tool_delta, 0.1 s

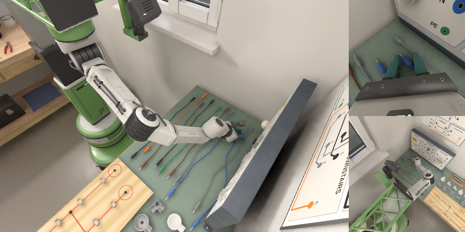R 328 810 455, 74 64 18, 24 0 -97, 36. Base. Camera 1691, -2 81 58, 100 2 0

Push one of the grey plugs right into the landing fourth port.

R497500503500500500500 B500500500
